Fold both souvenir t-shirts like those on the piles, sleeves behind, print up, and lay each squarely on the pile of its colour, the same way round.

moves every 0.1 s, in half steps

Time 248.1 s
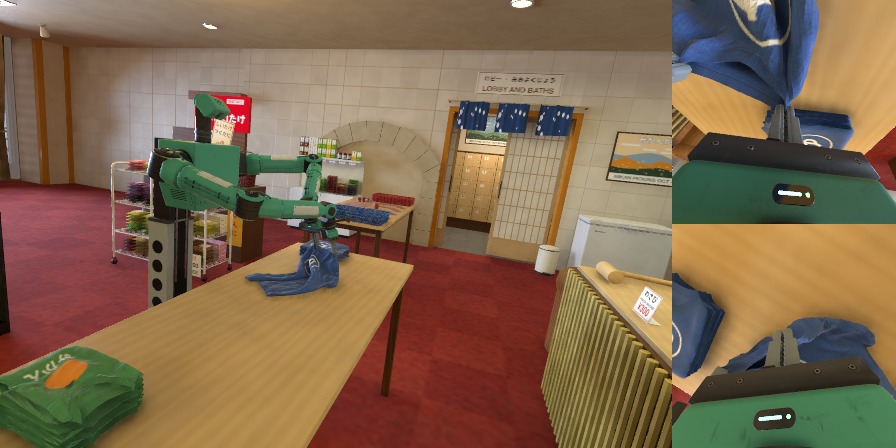C512 R514620670527594522531513406003e424561602 L492621698527594522418510556003e473524766

R497550540503490493500 L490550532504490495500
R497550537503492493500 L488552534504490495500
R497552540504492495500 L489552535504492495500
R497550540504492495500 L488552534504492495500
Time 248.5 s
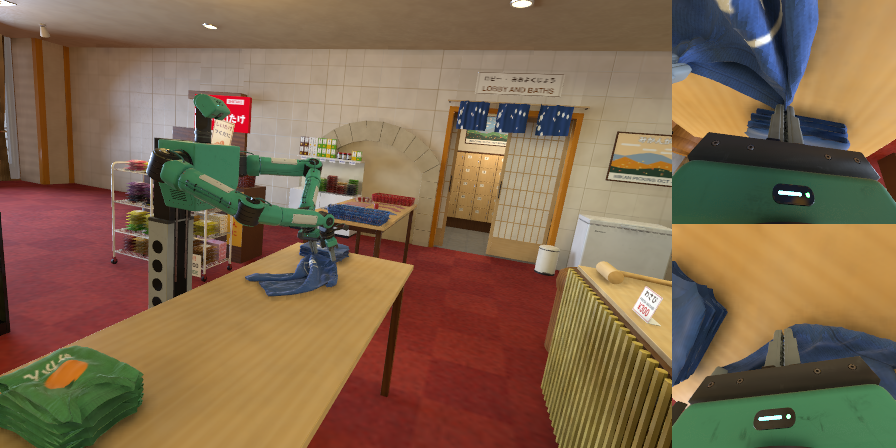C512 R514632679528592526537515408003e424568609 L490633705528592526415512551003e473530767

R496544535502494496500 L490544530
R497536528502496496500 L493536526502496499500e494544520
R497526521 L493526519502496499500e494542520
R497518514502498499500 L494520513502496499500e497526507
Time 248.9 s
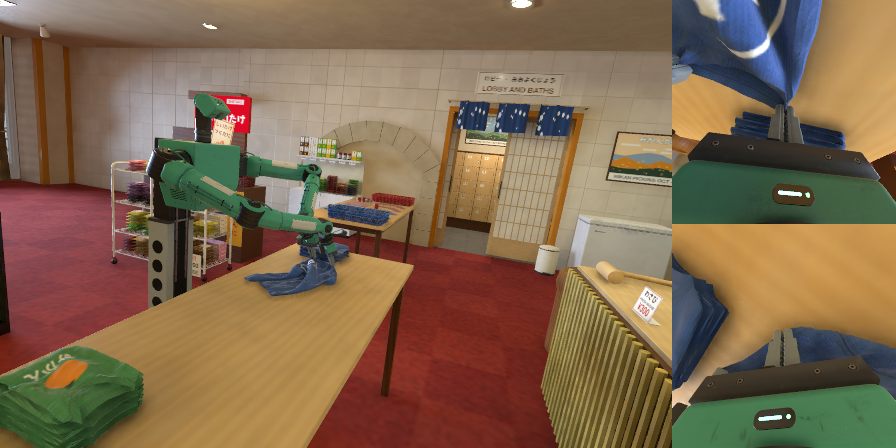C512 R514639685529591528540515410003e423572615 L489641710529592528413512548003e472538771

L496508505
R497500499 L498500501
R498496497499500498500 L497498499
hold
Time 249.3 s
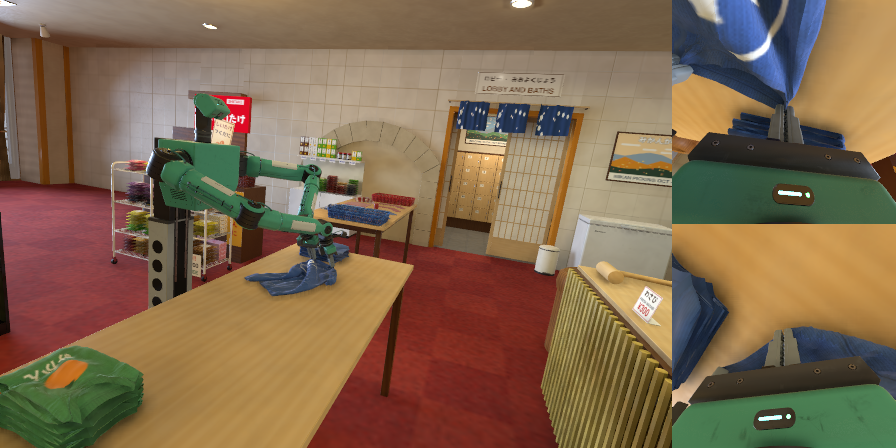C512 R514640685529591529540515410003e423573616 L489641710529591529413512548003e472539771

hold
hold
R497502499 L497500502
R498506501 L497504502
R498510504 L495506503
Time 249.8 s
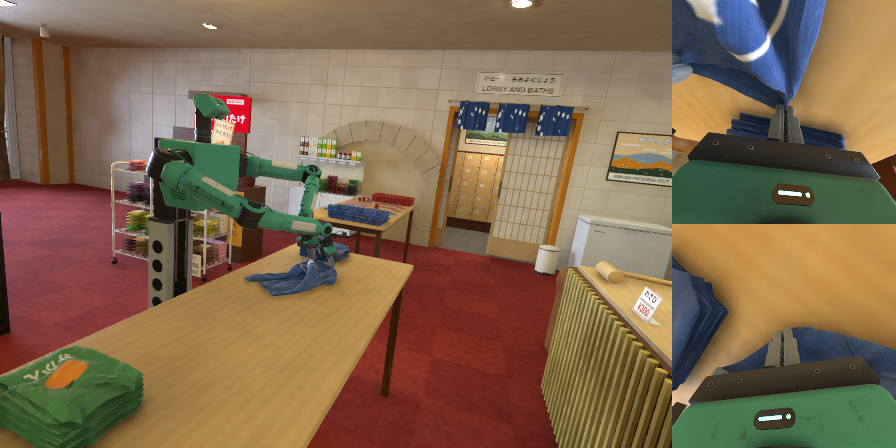C512 R514641685529591528541515410003e423573617 L489642711529591529413512548003e472539771

R497510502 L496506505
R497510502 L496508505
R497508502500500500511 L495506503500500500511
hold
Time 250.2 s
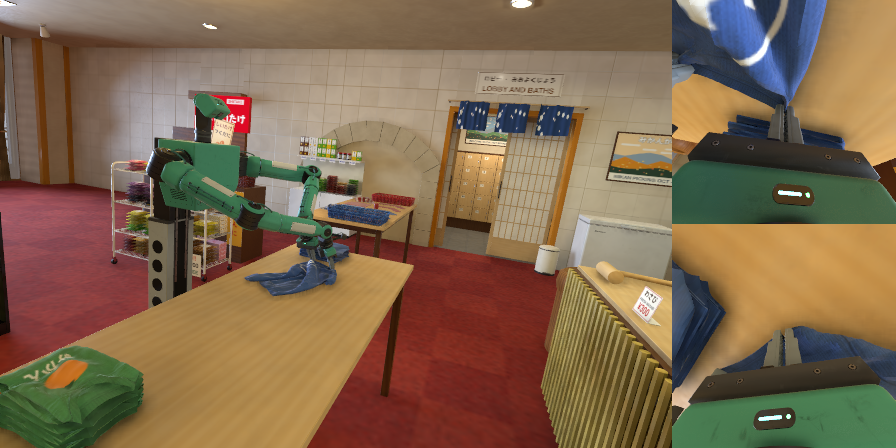C512 R514644686529591528540515410014e423574619 L488644712529592528413512548007e472541771

hold
L497498499
R497498499500500500514 L499498498502500499514
hold
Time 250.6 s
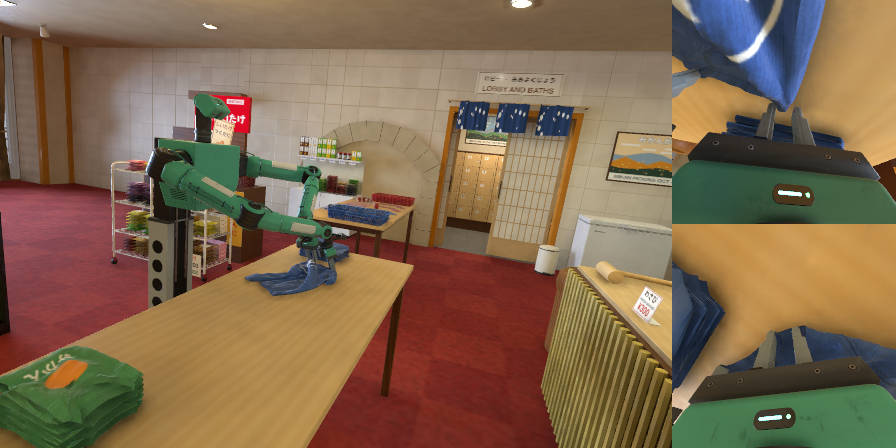C512 R514644686529591528540515410028e423574619 L488644712529591529413512548028e472541771

R497498499500500500504 L497498499500500500504
hold
hold
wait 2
R496496498
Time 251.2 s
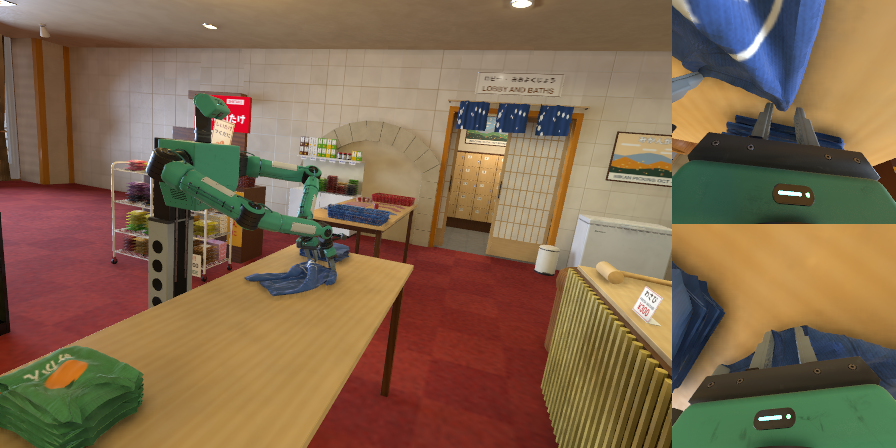C512 R514644686529591528540515410032e423574619 L488644712529591529413512548032e472541771

R495496496 L498498497
R495496496
hold
L497496499
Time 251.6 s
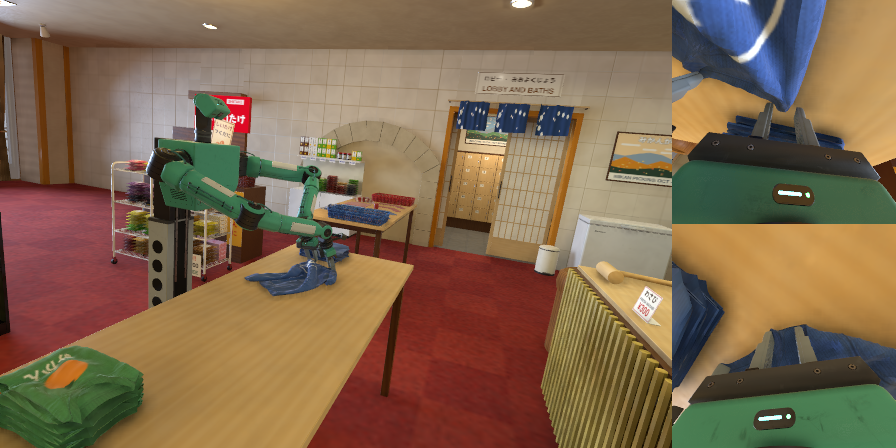C512 R514644686529591528540515410032e423574619 L488644712529591529413512548032e472541771

hold
hold
R497494499 L497496499
R496490498 L496492500
R498484497 L493488500
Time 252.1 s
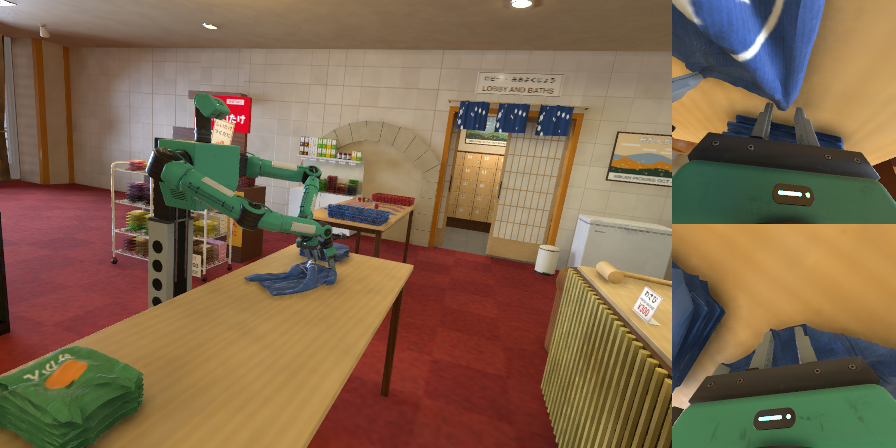C512 R514643686529591528540515410032e423574618 L488643712529591529413512548032e472540771

R498480497 L493484500
R497476495 L493482500
R496474493 L493480500500500500503
R495470492 L493476497
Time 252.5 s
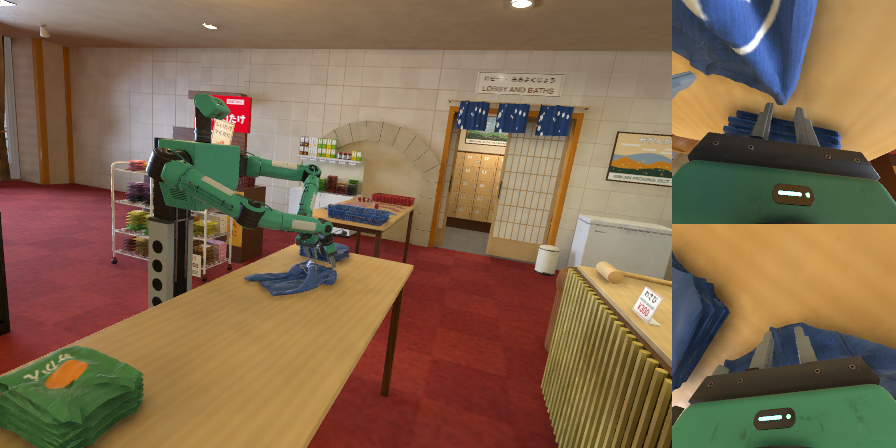C512 R514639685529591528540515410032e423572616 L487640712529591529413512548032e471539773

R493466488500500500503 L494474494
R488464481497500502500 L494474494
R483462473492498503500 L496474493498504504500
R473460458487498506500 L501472490496508509500
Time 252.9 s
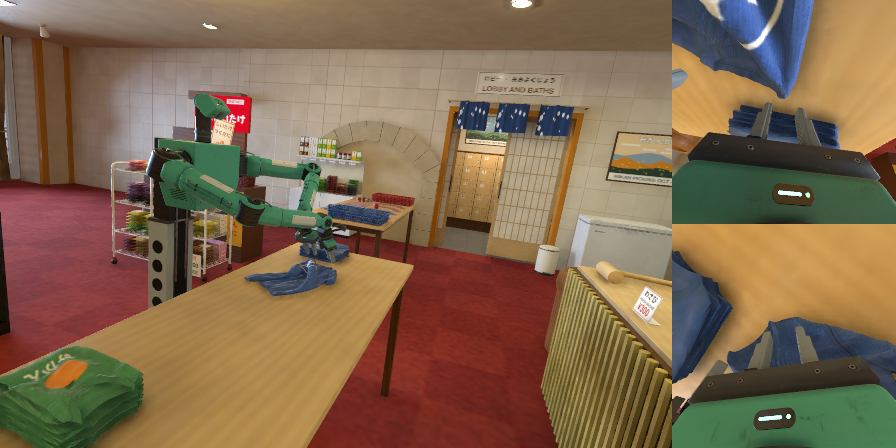C512 R512632681528592526541513410035e424568610 L486635711528592528414511549035e471536774

R463458441485498507500 L505472490495510515500
R452458424484498508500 L510472486493512516500e498480508
R447464415485498510503 L514472481493514516503
R444472415486498509500 L517478478493514516500
